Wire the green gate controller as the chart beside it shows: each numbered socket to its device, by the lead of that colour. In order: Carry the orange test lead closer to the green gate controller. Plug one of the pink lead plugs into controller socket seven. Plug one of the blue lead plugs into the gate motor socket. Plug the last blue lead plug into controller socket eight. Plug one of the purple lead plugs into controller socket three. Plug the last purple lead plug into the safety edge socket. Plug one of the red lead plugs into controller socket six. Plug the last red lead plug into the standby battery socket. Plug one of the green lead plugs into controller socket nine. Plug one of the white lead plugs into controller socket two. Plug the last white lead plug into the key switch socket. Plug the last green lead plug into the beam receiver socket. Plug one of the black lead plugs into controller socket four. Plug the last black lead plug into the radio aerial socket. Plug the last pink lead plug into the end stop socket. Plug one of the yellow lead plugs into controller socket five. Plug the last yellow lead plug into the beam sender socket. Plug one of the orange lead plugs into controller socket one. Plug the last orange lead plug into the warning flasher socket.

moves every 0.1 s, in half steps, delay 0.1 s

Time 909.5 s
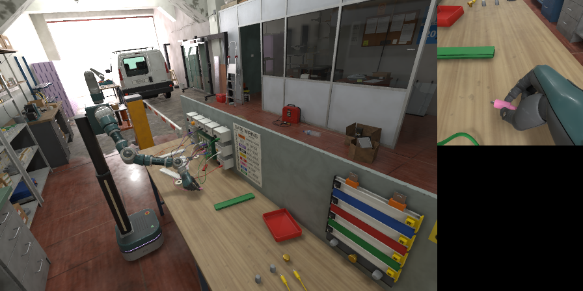C526 R446713539560580503504501400001t515534624i516558626m506544565r490541558l478541552e336653558

R472396536491506483500t502512496i502488495m500501498r500501499
R471400544491506481500t502515495i502485494r500502499l500501499
R474400547491506481500t502517495i502484494e482490477
R479402551495502483500t502518493i503482493
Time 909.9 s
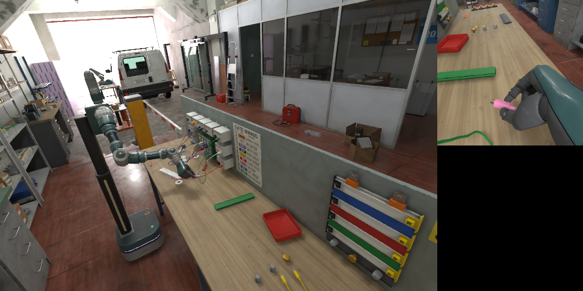C526 R441692546569572495499495400002t515534624i516558625m507545563r490542556l478542551e329650550

R484406556500496486500t502520492i503480492
R489406561504490491500e500482486
R493410564507484495500i504480492e507478484
R498412567509480496500t503519493e512478488
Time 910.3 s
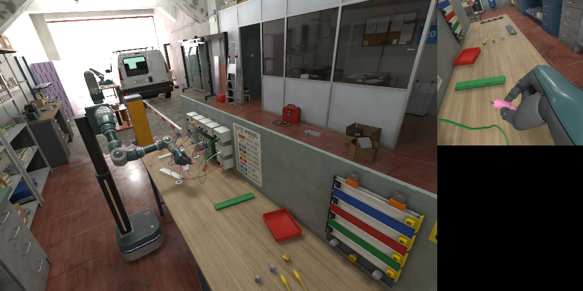C526 R438672558575566499503495400001t515535624i516559626m507545563r490543556l478542551e327647546

R499416571510478498500e517480493
R505418574513476502500t502516495i501482493e526478499
R514426579513474504500t502510497i499488496e536480508
R525440585512472508500t502508498i499490497e548482520
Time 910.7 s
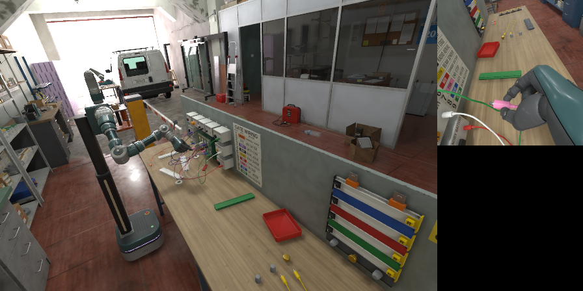C526 R439655574574566516518503402001t515535624i517558626m506545563r490543556l478542551e331643545

R537454591510470512500t503511497i501489496e557486533
R547468591511468516500t503513496i502486495e565486545
R553480592510468521500t502516495i502485495e569488557
R556490585506472521500t502518494i502483494
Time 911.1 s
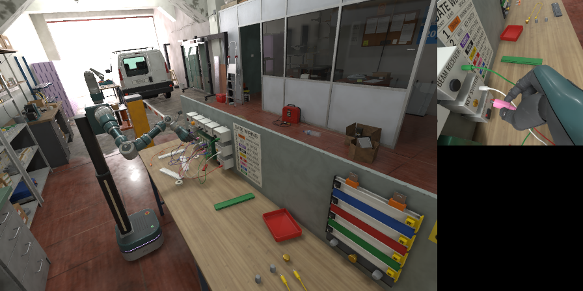C526 R447647593561571535538513408002t516534624i516558626m507545563r490543556l478542551e343640552

R558498577502478520500t502520493i503481493
R552504562499484516500i504480492
R538508542496490513500
R520506523i502479491
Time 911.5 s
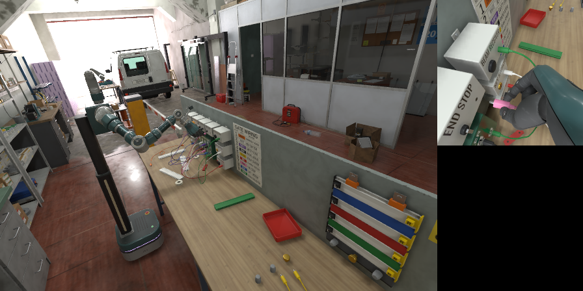C526 R458648608545578544549520415001t516535624i519558626m506545563r490543556l478542551e357638567

R505502507498498502500t503516494i500482492
Rt504510497i497488496
Rt506509497i496491496
Ri499492497
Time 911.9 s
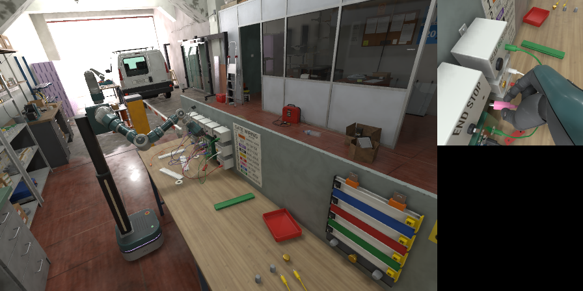C526 R460648610543579544549520415002t515534624i517558626m507545563r490543556l478542551e359637571

hold
Rt501510497
R496500503
hold
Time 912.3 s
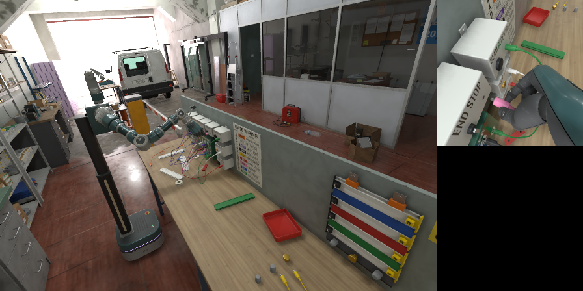C526 R460649610543579543549520415002t518535624i516559626m507545563r490543556l478542551e359637571

hold
hold
R479498483503504493500
R457496465506506487500t499509497
R438498440505512483500e441510419
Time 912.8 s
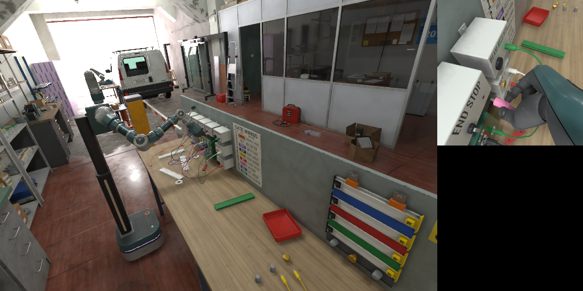C526 R459649609544578544549520415002t518535624i516559626m507545563r490543556l478542551e358638570

R430500425502520479500e430504413
R430508417496526478500t501510497i502489497
R439516418493528481500t501512496i502487496
R446526416489530484500t501514496i502485495
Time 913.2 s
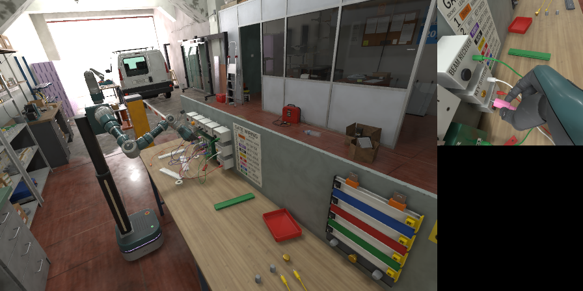C526 R447649594560570538540514410002t516534624i516559626m507545563r490543556l478542551e344639552

R454536415488530488500t501516495i502484494
R463550417488530492500t502518494i503482493e453510474
R472562422489526496500t502520493i504480492e463512484
R483572428488524500500t501517494i503483493e475514494
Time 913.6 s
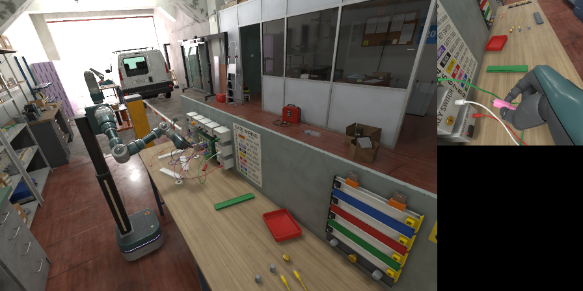C526 R438656576573566519522504402001t516535624i516558626m507545563r490543556l478542551e332641544

R490578433489522504500t501510497i501488496
R493580436489520508500t501508498i499490497
R495582436489518508500
R497582438491516508500t502510497i502489496e498514513
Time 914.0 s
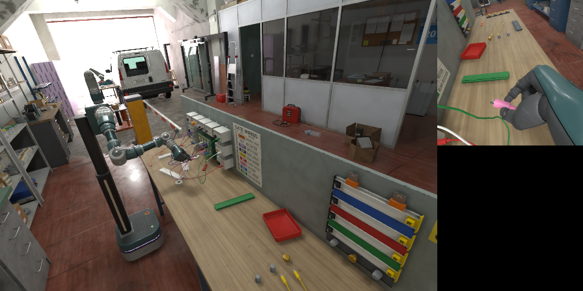C526 R436673560573569502506497400002t516535624i516559626m507545563r490543556l478542551e327645544

R498584441496512509500t502513496i502488496e502512512
R502586445502504512500t502515495i502486495e504510511
R505590450506500513500t502517494i502484494e504512513
R508592454510496512500t502519493i503482493e511510516
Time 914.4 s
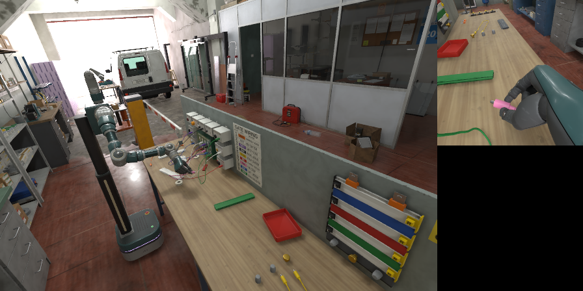C526 R437691547568573494498494400002t516534624i516558626m507545563r490543556l478542551e327648547

R509592458510494512500t503520492i504480492e518510519
R510586468510494510500
R509580480508496509500
R506560491505498505500
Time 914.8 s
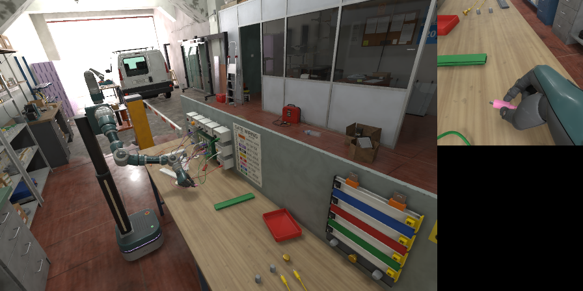C526 R439711538561579502502501400001t516536624i519558626m507545563r490543556l478542551e330651551

R502542498
R498518500i499479490
R496504501t505512496i498485494
Rt505507498i497490496
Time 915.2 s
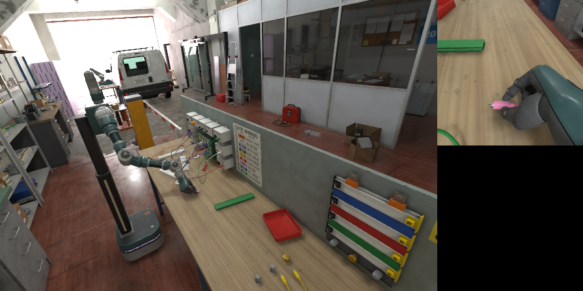C526 R441721537559581504503503400000t515536624i521558626m506545563r490543556l478542551e333653556

Rt505509498i497491497
Rt504510497i499492497
Rt502511497
hold
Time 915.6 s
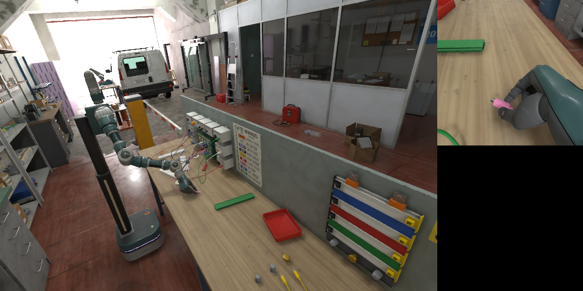C526 R440721537559581504503503400002t518534624i516558626m507545563r490543556l478542551e333653556

R498496500t500509497
hold
hold
hold
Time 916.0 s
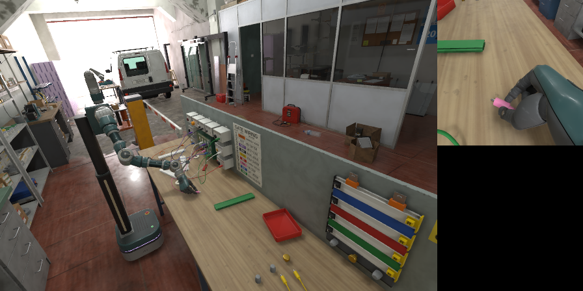C526 R441721537559581504503503400002t518535624i516558626m507545563r490543556l478542551e333653556

Rt499508498i501492498
Rt500503499i501497499
Rt500499500i500501500
Rt501499500
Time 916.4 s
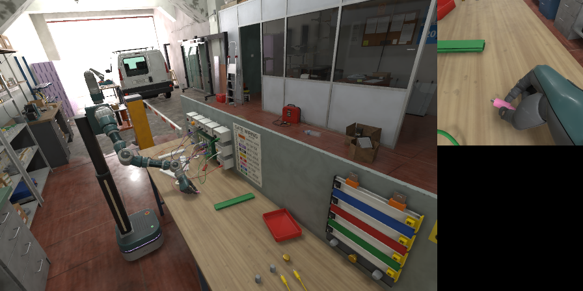C526 R441721537559581504503503400002t518534624i516559626m507545563r490543556l478542551e333653556

Rt501498500i500502500
Rt500498500i499503500m500500501
Rt498494500i499507500m500500502r500499502l500499501
Rm500499507r500498506l501498505
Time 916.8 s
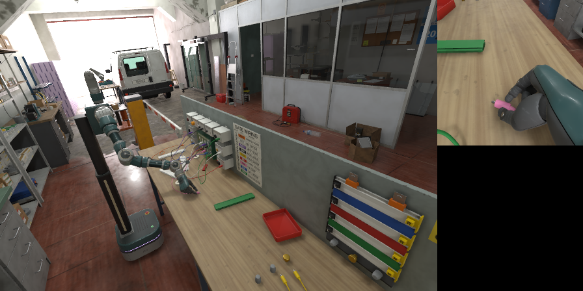C526 R441721537559581504503503400005t518532624i516561626m507545563r490543556l478542551e333653556

Rt498496500m500499505r500498505l501498504
Rt498498500m500498505r500497504l501499506
Rm500498504r500498503
R496494501r500499503l500500504
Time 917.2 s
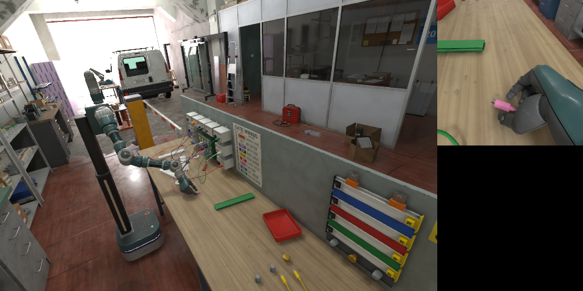C526 R441721537559581504503503400013t516527624i515567626m507543569r490540561l479539556e333653556

R496492501m500500502l500500502
Rm500501502r500500502
Rr500501501
Rr500501501
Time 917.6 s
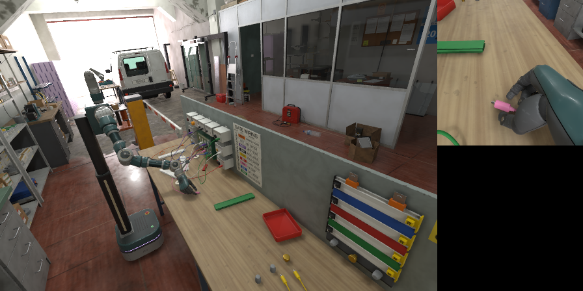C526 R441720537559581504503503400013t515527624i515567626m507542573r490539565l479539559e333653556

Rm499501501
Rt500501500i500499500
R496502503500504500500
R497508507498508498500
R499512506
R499508504
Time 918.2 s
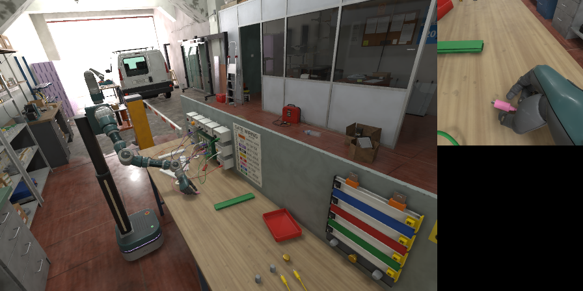C526 R440721537559581502500503400012t515528624i515567626m506543574r490540566l479539559e333654557

R496504501500502500500
hold
hold
hold
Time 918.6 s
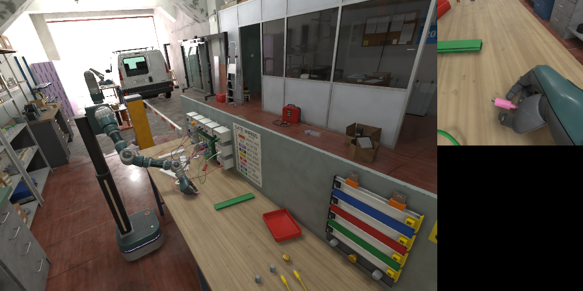C526 R441722537560580501498502400012t515528624i516566626m506543574r490540566l479539559e334655559

Rt500504500i500494500
Rt500505500
Ri500493499
Rt500504500i501492499
Rt500504500
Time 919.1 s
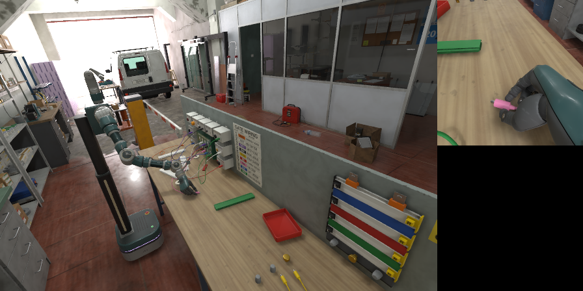C526 R441722537559580500498502400004t515532624i516560626m506543574r490540566l479539559e334655559

Rt500501500i500499500
Rt500505498i500495498m500500499
Rt500509497i501491496m501500497r500500497l500500497
Rt500511497i501489496l501500497
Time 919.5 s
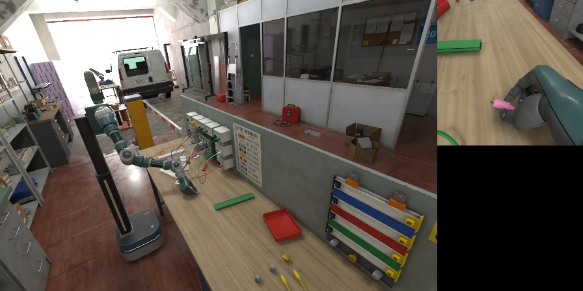C526 R441722537559580500498502400003t516533624i516559626m506543573r490540565l479539559e334655559

Rt501511497i502489496m500500497r500500497
Rm500500497r500500497l501501498
Rm500500497l500500498
Rm500500497r500500497l500500498
R496490503t501514495i502485494m500500497r500500497l500500498
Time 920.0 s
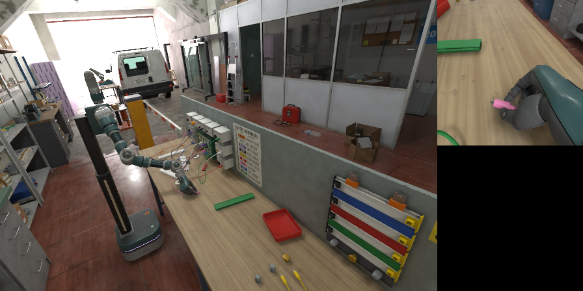C526 R441722537559580501498502400002t516534624i516558625m507544569r491540561l479540555e334655559

R494470503t501518493i503481492m500500497l500501498
R492442503506500499500t501514495i502485495m500500497r499501498l500501498e487478462
R488416512516500497500t501508498i501491498m500500497l500501498e478468447
R485402521527500493500i501491497m500501498r500501499e471464442
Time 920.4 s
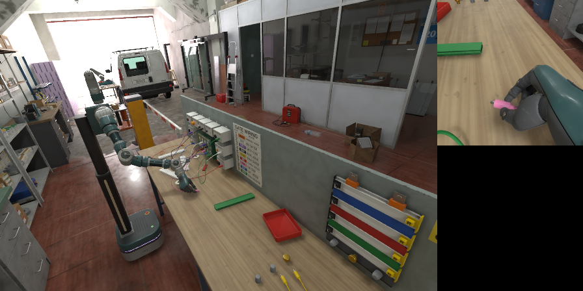C526 R440717538559580502498504400001t515534624i517558625m507544565r490540558l479541553e332653555

R484400533539502491500t501511497i502488496r500501499l500501499e468466449
R485404539545502490500t501514496i502487495m500501499e470470457
R488406545549500491500t502516494i502485494r500501499
R490410548550496493500t502518494i502483493r500501499
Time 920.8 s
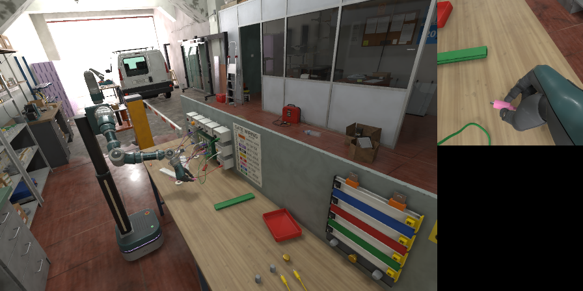C526 R437697545564574520498528404002t515534624i516558625m507545563r490541557l478542551e325646544

R493410552548492494500t503520493i504482492r500502499
R496414556546490496500t503519493
R501418561547486500500
R505420564545482502500i500482492e520486498
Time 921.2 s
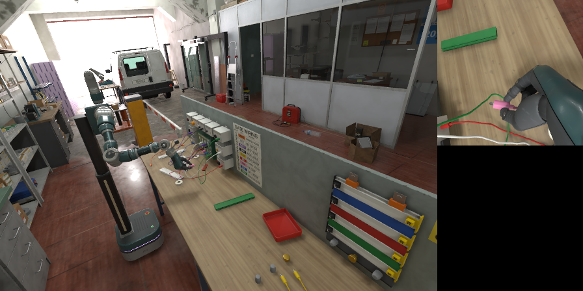C526 R436679556565560546503559419001t515534624i520557625m507545563r490543556l478542551e322644541

R505422564543478500500
R508424566541478501500t506519493
R513428571539476503500
R520434576533474504500t507517494i500485494
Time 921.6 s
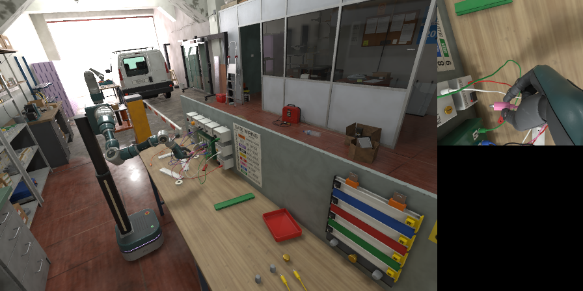C526 R437662570556543571512581442001t513534624i519557625m507545563r490543556l478542551e326642541

R531446580525474506500t508519493i501483493
R539456582515472505500
R547468581507472505500t505518494i501484494
R548480577503474504500t504519493i500482492
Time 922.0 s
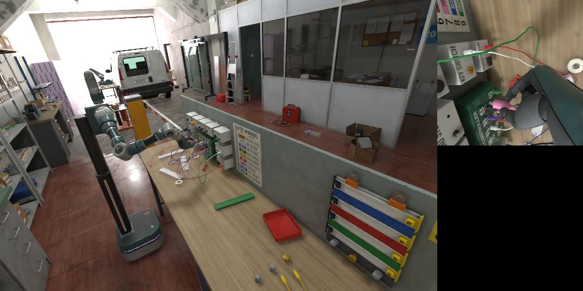C526 R443650587539530587518590461002t516534624i519557625m507545563r490543556l478542551e339637547

R549488570499476504500
R548494565497478505500t503517494i502484494
R548498554497482507500t502514495i502487495
R540504544497486507500t501512496i502489496
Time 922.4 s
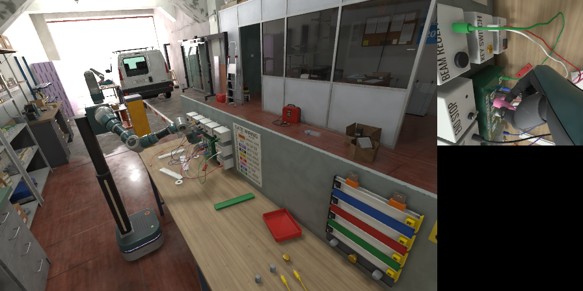C526 R454648602522531593521591465002t518534624i516558625m507545563r490543556l478542551e356632560

R528504530496490503500t501510497i502491497
R513502518498496500500t500509497
Rt500507498i501491497
R496500503500500500500
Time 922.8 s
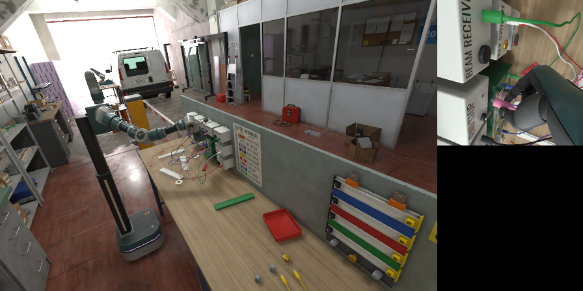C526 R461649609513533593521591465002t518534624i516559626m507545563r490543556l478542551e365626571

R496498501
hold
hold
hold
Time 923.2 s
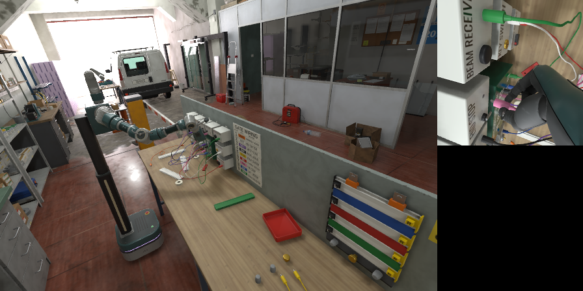C526 R461649609513533593521591465003t517534624i516558625m507545563r490543556l478542551e365626572

hold
hold
hold
R496498501
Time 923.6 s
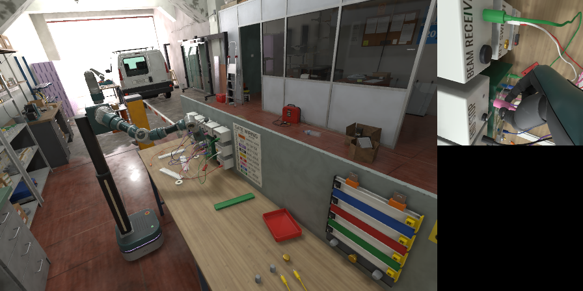C526 R461649609513533593521591465003t517534624i516558625m507545563r490543556l478542551e365626572

R502500502t499509497
R509500503502502498500
R509500504
R505498505
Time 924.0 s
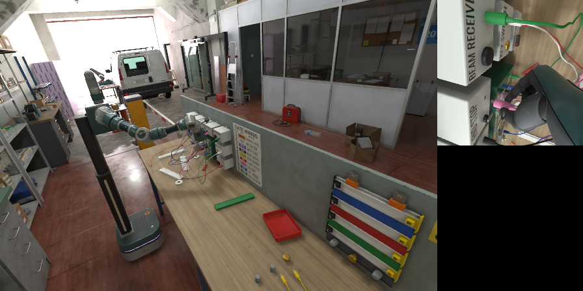C526 R462649609514532594521591465002t516534624i516558625m507545563r490543556l478542551e366625573

R503496506
R501498506
R501498506
R501498506
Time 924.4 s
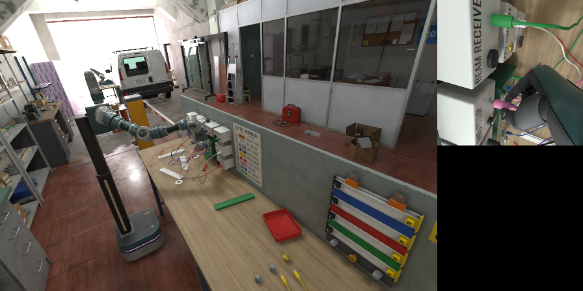C526 R464649610514532594521591465002t515534624i516558625m507545563r490543556l478542551e368624575

hold
R498498502t502509498i501490497
Rt503511497i502488496
R499498504t503509498i502490497
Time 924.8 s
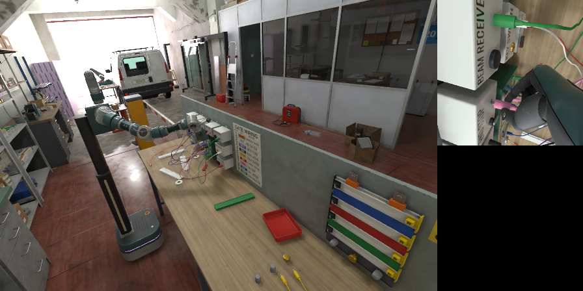C526 R465650610514532594521591465002t515534624i516558625m507545563r490543556l478542551e368623576

Rt503511497i502488496
R499496506t503513496i502486495
Rt504515495i503484494
Rt504517494i503482493
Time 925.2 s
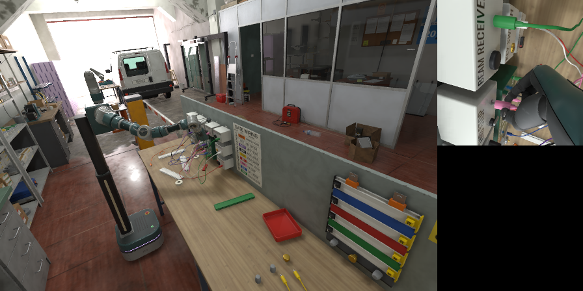C526 R465650610514532594521591465002t514534624i516558625m507545563r490543556l478542551e369623577

Rt505519493i504480491
hold
hold
R495496505t506518493i499480491
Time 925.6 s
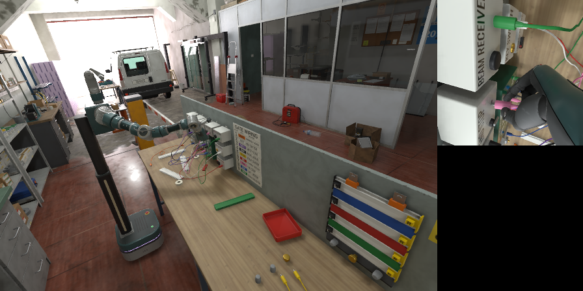C526 R465650610514533593521591465001t514536623i520557625m507545563r490543556l478542551e369623577

R490500500t501511495i498489495
R487500494
R487498494t501497503i499504503m500499512r500497510l501497509
Rt502498503
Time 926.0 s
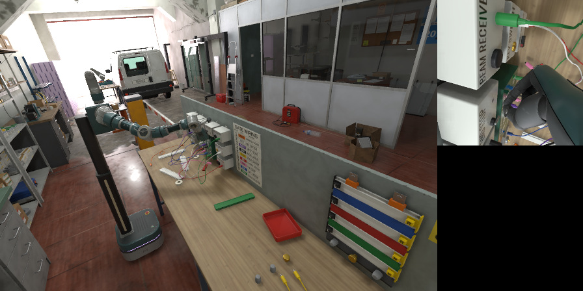C526 R465650611514532594521591465000t513541621i517550623m507545563r490543556l478542551e368624576

Rt502500502i499502502
Rt501504500i500497500l500500502
Rt501507498i501493498m500500499l500500499
Rt502514495i503486494m500500497r500500497l500500497
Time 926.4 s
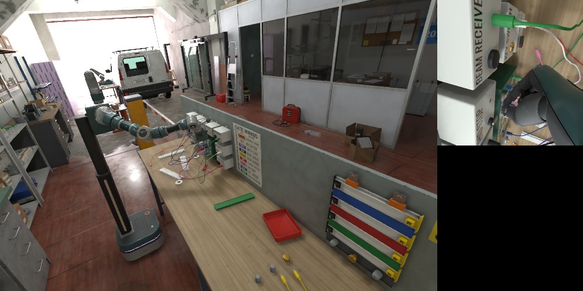C526 R464650610514532594521591465000t515540624i516553626m507544574r490540566l479539560e368624575

Rt502512496i502488496r500500498l501500498
R482498493t501508497i501493497r500500498
R469498483t501497499i499503499m500500501r500500501l500500501
R450500468495502497500t500487500i498513500m500500502r500500502
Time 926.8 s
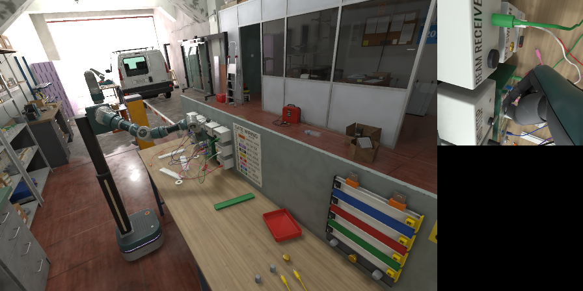C526 R464650610514532594521591465000t515542624i517552625m507544572r490540563l479539558e367625574

R436504459489506494500t500485501i498515501m500500503l500500502
R435510455478510492500t500488501r500500502
R442516458469512487500
R447530467462514482500t500499500i500501500
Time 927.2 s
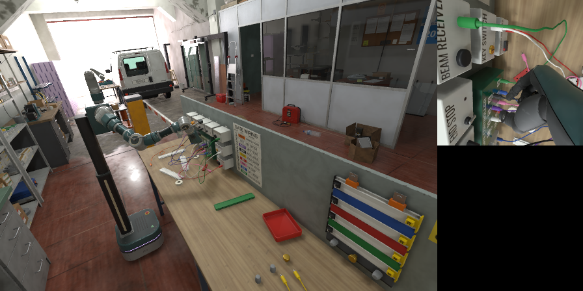C526 R453651601520539590523587457011t515528624i515566626m507544574r490540566l479539559e356632560

R448550473458512481500
R450568483461510485500
R451582488465506486500
R454590494469504487500
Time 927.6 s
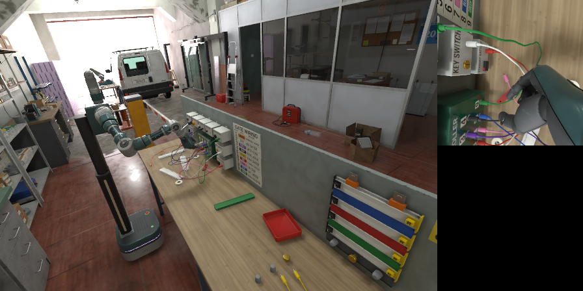C526 R443662595533559573527568432013t515527624i515567626m507544575r490540566l479539560e343633547

R455592498472502489500
R455592500472502489500e468524493
R457592500472502489500e471526499
R459588499474502490500e475532507
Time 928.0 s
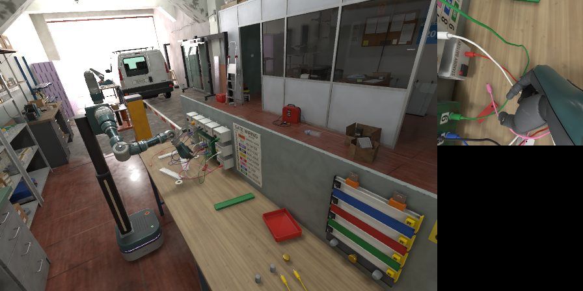C526 R435682593540570558531549419013t515527624i515567626m507544575r490540566l479539560e335638544

R462580501476502492500e476536512
R470564501481502493500e482530511
R478544500487502494500
R488524500493502497500
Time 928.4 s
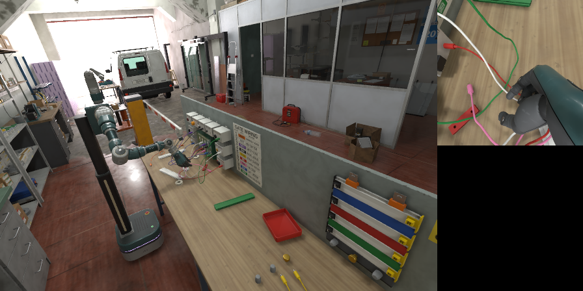C526 R428699593546577545533533411013t515527624i515567626m507544575r490540566l479539560e330644545

R494508499496500499500
hold
R498498500500500500500
hold
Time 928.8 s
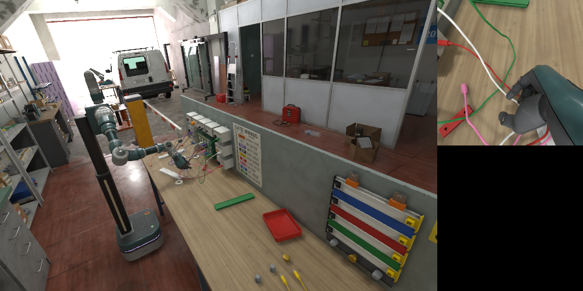C526 R426702592547577542533529410013t515527624i515567626m507544575r490540566l479539560e329646546

R500500510502502500500
R500504520504506501500
R502510532509512503500
R505512542509514503500
R506514548511514502500
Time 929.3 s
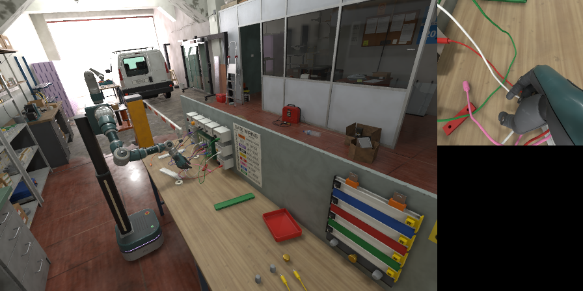C526 R427703596548576543528533410013t515527624i515567626m507544575r490540566l479539560e330649550

R506514548511516502500
R503510542509514503500
R502506532506510501500
R501504518504506499500
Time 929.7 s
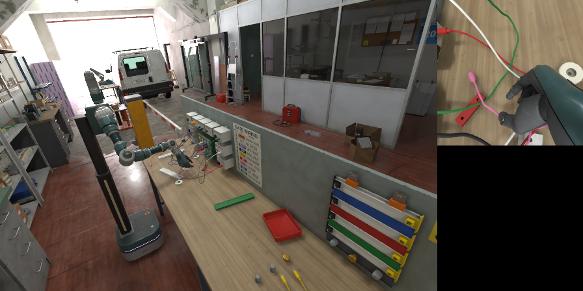C526 R429706605551574543518540410013t515527624i515567626m507544575r490540566l479539560e332656559

R499502506
hold
hold
R505508507
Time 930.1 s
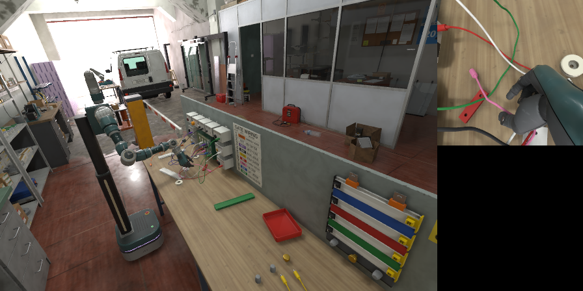C526 R430707608552574543516541410013t515527624i515567626m507544575r490540566l479539560e333658562

R512518512
R517524515
R515522514498500500500
R510512508
